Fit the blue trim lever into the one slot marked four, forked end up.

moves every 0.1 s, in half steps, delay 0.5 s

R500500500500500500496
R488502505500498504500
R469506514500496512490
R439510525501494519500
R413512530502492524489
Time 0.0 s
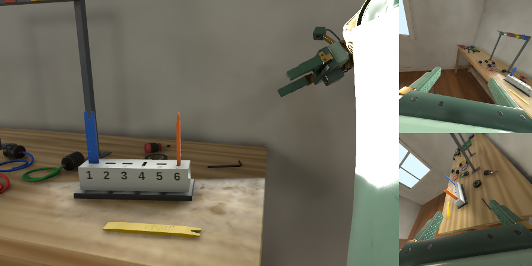C514 R548513412411545493513539591110e631536374 L449491213424515563564502577110e542534181

R395512525503490523500
R388512513504492516488e431536555
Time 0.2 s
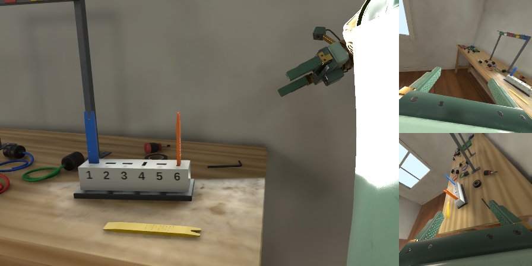C514 R548513412411545493513539591106e631536374 L449491213424515563564502577110e542534181

R386508501507494508500
R385504486507496500488
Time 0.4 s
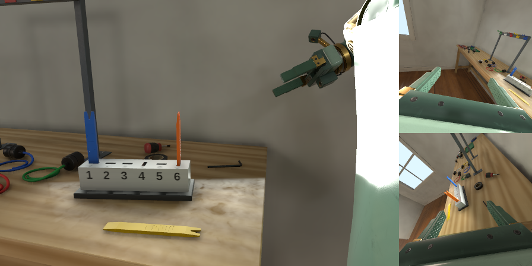C514 R543514414409540491509540591096e629538375 L449491213424515563564502577110e542534181

R391502473509498489500
R395502462511500481488e440474595
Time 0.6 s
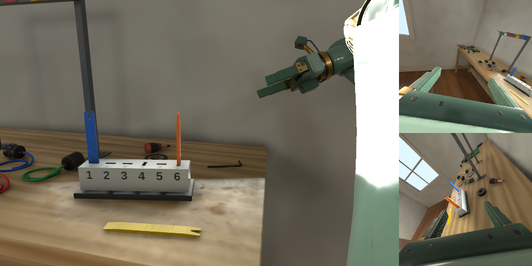C514 R533516417406532488502540592085e624542380 L449491213424515563564502577110e542534181

R398498452512500475500e428454611
R401496444513500470490e412426627
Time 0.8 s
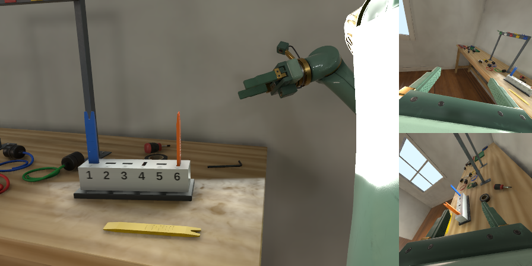C514 R521517418405527485497539592073e617546386 L449491213424515563564502577110e542534181

R413496447512500468500e407402624
R429496454511500469500e407394603
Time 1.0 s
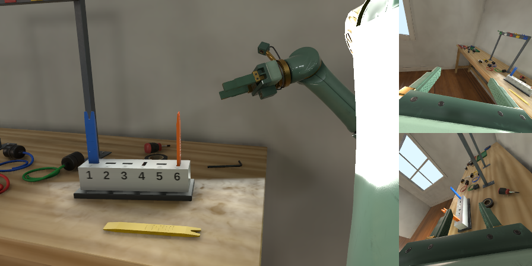C514 R509518416406529484496536593061e611547393 L449491213424515563564502577110e542534181

R441494459510500471491e408386583
R448496465509502473500e407400559
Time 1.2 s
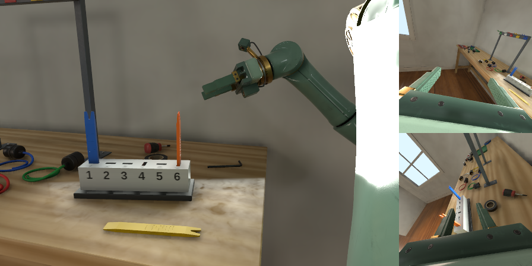C514 R498518411408537485498532595049e605544403 L449491213424515563564502577110e542534181

R455498474509502477500e406438531
R459498476508500479500e401476507
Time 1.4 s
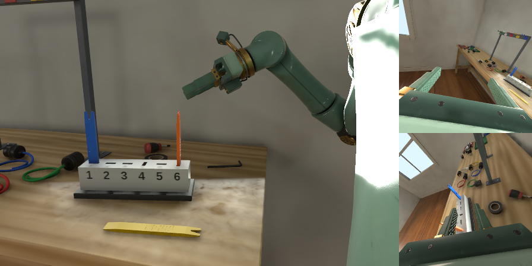C514 R488518405413548487501528596039e596537416 L449491213424515563564502577110e542534181

R452498472508498475500
R440498465509496468500
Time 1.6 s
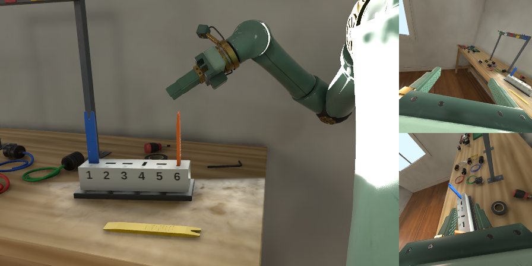C514 R481517401419557489503524597030e586526427 L449491213424515563564502577110e542534181

R432500458511494465500
R427500458514494464500e370434468
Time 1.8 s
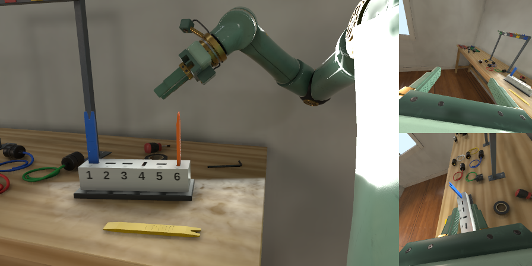C514 R476517398425565491506520598030e576515433 L449491213424515563564502577110e542534181

R433502468515494467500e395422469
R448506481512494475500e428440472
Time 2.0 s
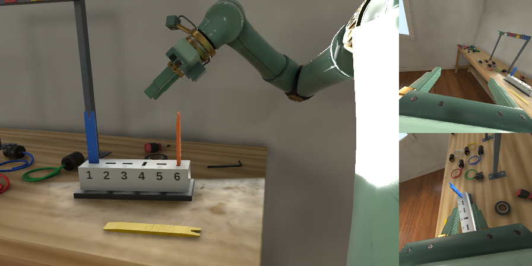C514 R471517395430571493507517598030e566513434 L449491214424515563564502577110e542534181

R467506490506494485500
R486504496503498495500
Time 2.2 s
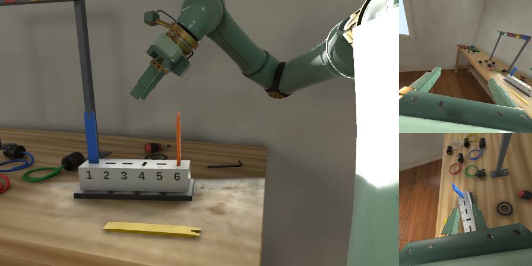C514 R464517391439579495508512599030e552510433 L449491214424515563564502577110e542534181

hold
hold
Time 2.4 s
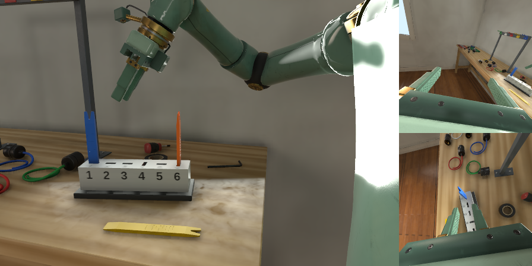C514 R457518387451587499506505600030e538505429 L449491213424515563564502577110e542534181

hold
R489520498500498500495e499504497
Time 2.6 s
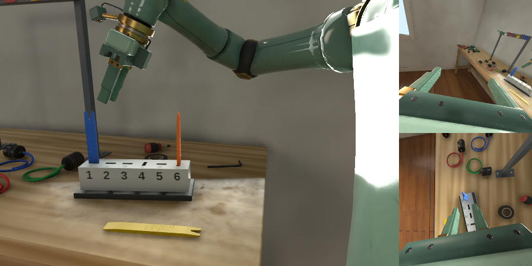C514 R452519385458591501504501600030e529497426 L449491213424515563564502577110e542534181

R479542497500498500494e496508495
R472560500502498501500
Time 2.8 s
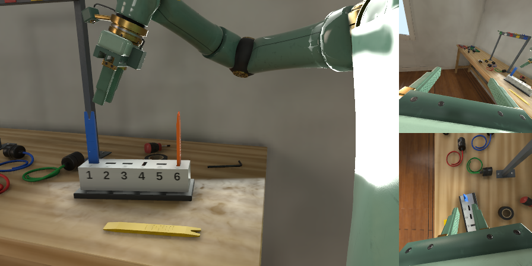C514 R451519385460591502504500600030e527496424 L449491213424515563564502577110e542534181

R471564502
R476554502
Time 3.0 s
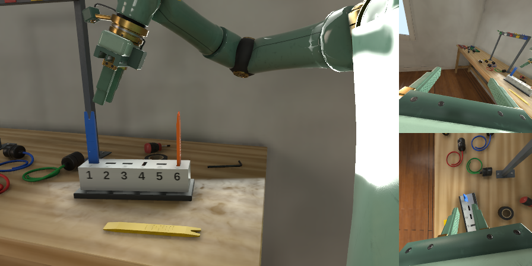C514 R451519385459591502504500600030e527496424 L449491213424515563564502577110e542534181

R483542502
R491522499
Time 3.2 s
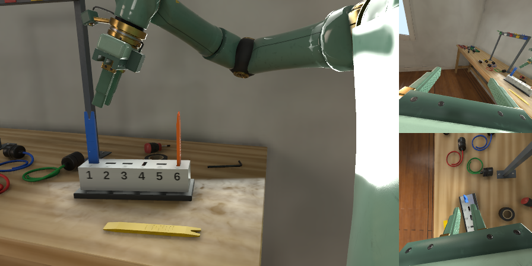C514 R449522385459591502503500600024e527496424 L449491213424515563564502577110e542534181

R498508499
hold
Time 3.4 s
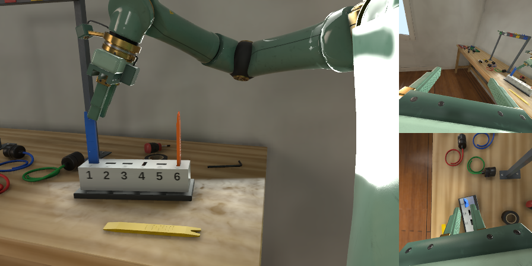C514 R446528385459591502503499600024e526498424 L449491213424515563564502577110e542534181

hold
hold
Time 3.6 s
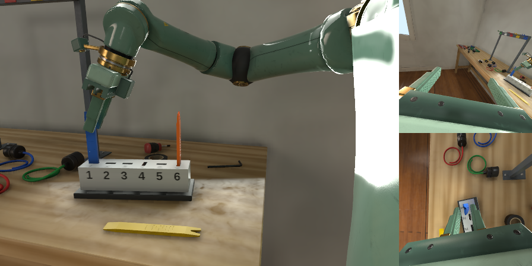C514 R444534385459591502503499600024e525501422 L449491213424515563564502577110e542534181

R500498500500500500476
hold
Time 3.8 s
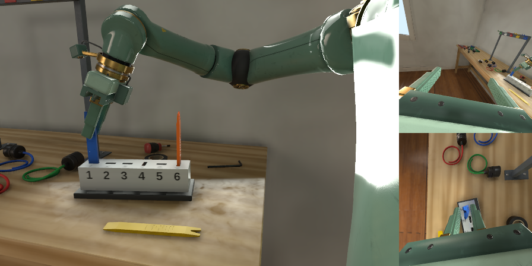C514 R443536385459591502503499600024e525503422 L449491213424515563564502577110e542534181

hold
hold
R500496500
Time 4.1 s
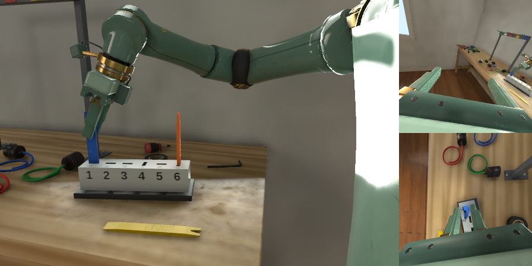C514 R443536385459591502503499600024e525503422 L449491213424515563564502577110e542534181

R500482500
R503464499
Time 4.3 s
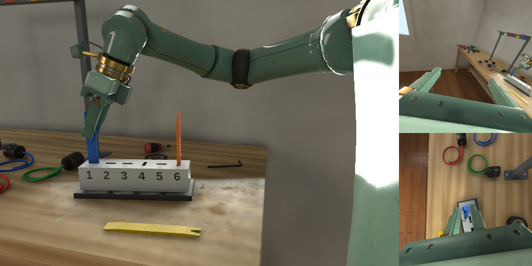C514 R443536385459591502503499600015e525503422 L449491213424515563564502577110e542534181

R503448499
R503440499
R500442500
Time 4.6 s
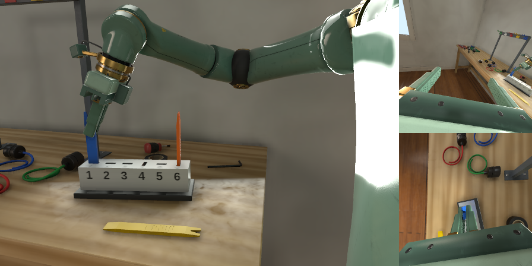C514 R443536385459591502503499600005e525503422 L449491213424515563564502577110e542534181

R500454500
R500472500
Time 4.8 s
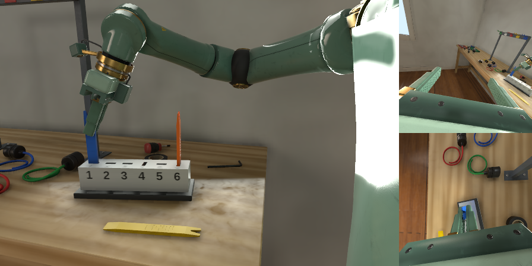C514 R443534385459591502503499600005e525502422 L449491213424515563564502577110e542534181

hold
hold
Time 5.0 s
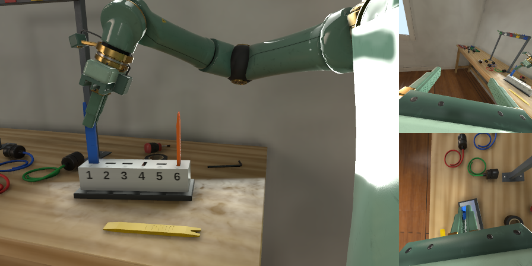C514 R443529385459591502503499600005e524500422 L449491213424515563564502577110e542534181

hold
R505498499500508500500
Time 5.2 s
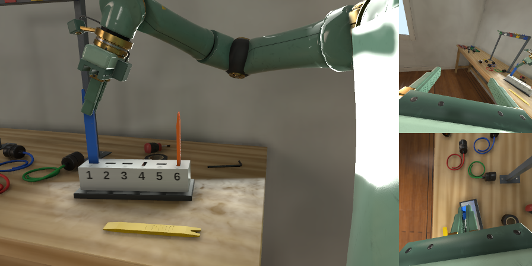C514 R443523385459591502503499600005e523496422 L449491213424515563564502577110e542534181

R512498500500516500500
R518498501500526500500e504484505
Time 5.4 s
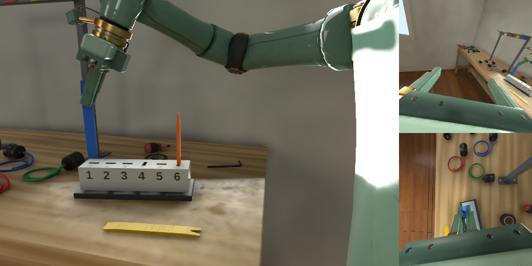C514 R443520385459591502503499600005e523494422 L449491213424515563564502577110e542534181

R522500501500534500500e504474505
R524500498500538500500e502466504
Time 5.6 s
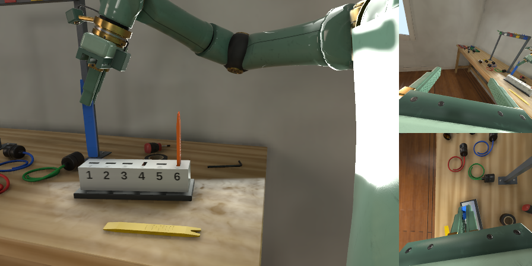C514 R443520385459591502503499600005e523494422 L449491213424515563564502577110e542534181

R524500498498540499500e502464504
R526500499498540499500e498468499
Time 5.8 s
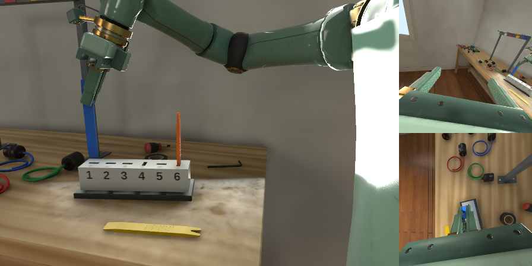C514 R444520385459591505508499600005e523494422 L449491213424515563564502577110e542534181

R526498499500538500500e498468496
R526498499501538498500e498464496
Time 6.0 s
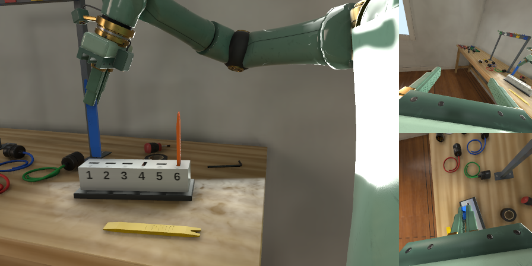C514 R445519385459591508517499599005e523493422 L449491213424515563564502577110e542534181

R526498499501540498500e493464492
R524500498500540500500e493468492
